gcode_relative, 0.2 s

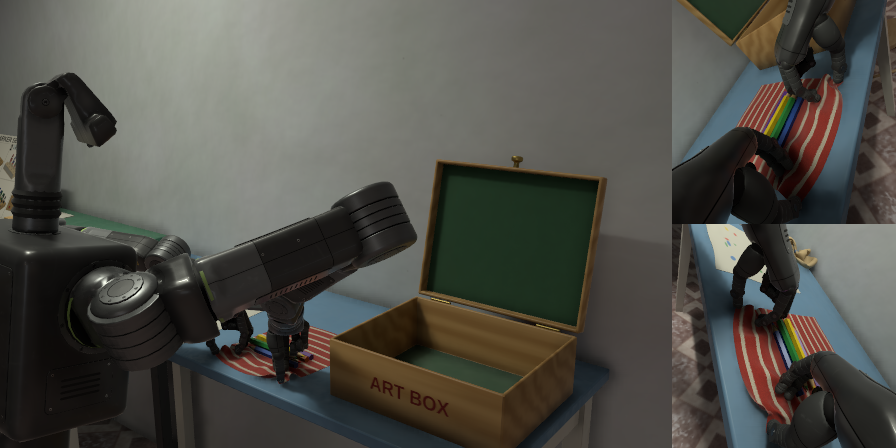R 466 -71 15, 0 0 -100, 74 67 0, 30, tips 15 24 124, 23 69 125, 7 69 125, -10 40 65, -22 39 59. L 473 87 15, 1 0 -100, -74 67 -1, 31, tips 15 -24 124, 24 -69 126, 7 -69 126, -10 -40 65, -21 -39 59. Base. Camera -420 -942 615, 75 62 -25, 63 -77 -1

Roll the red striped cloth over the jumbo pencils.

T1 G91 G1 X0.4 Y0.4 Z0.2 A0.0 B0.0 C0.0 S0.0
T1 M100 (thumb) 3.5 30.1 -12.8
T1 M100 (index) -1.5 -15.4 -5.2
T1 M100 (middle) -0.7 -13.9 -6.4
T1 M100 (ring) 0.0 0.1 -2.7
T1 M100 (little) 0.2 0.7 -2.8
T2 G91 G1 X0.3 Y-0.1 Z0.4 A0.0 B0.0 C0.0 S0.0
T2 M100 (thumb) 3.5 -27.8 -11.2
T2 M100 (index) -1.1 13.2 -4.2
T2 M100 (middle) -0.6 12.3 -4.9
T2 M100 (ring) 0.0 0.0 -2.7
T2 M100 (little) 0.2 -0.8 -2.2
